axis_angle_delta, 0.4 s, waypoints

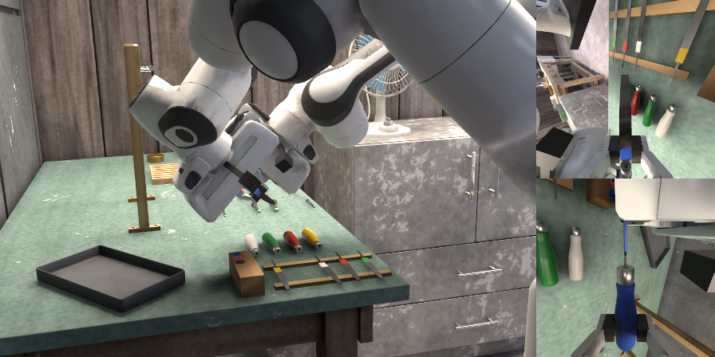R 732 108 137, 35 61 -71, 35 62 71, 21. L 652 167 136, -34 -62 -71, 36 61 -71, 11. Camera -42 993 424, 61 -76 -24, -78 -62 -3

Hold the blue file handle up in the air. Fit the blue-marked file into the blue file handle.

right position: 0.2 -0.1 -0.1; rotation: 0.03 0.08 -1.00 0.4; gripper: 3.8
left position: 0.1 -0.2 0.0; rotation: -0.36 -0.14 -0.92 0.3; gripper: 0.0
